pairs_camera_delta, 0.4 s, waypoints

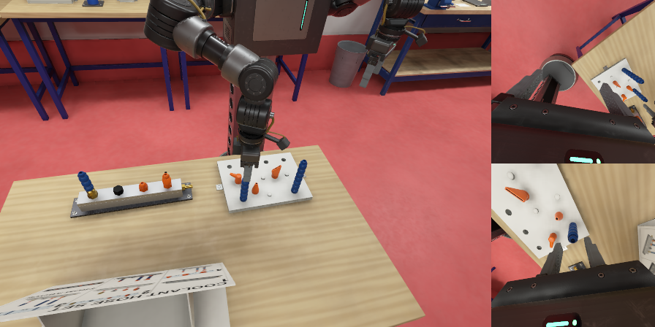R 4 22 777, -8 69 72, -1 72 -69, 42. L 398 -279 853, -8 69 72, -60 54 -59, 110. Base. Camera 729, 8 -69 -72

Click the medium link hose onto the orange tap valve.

R: position x=-6 y=+58 z=+61 | L: position x=+0 y=+0 z=+0 | base forward=+0 left=+0 turn_left=+0.0
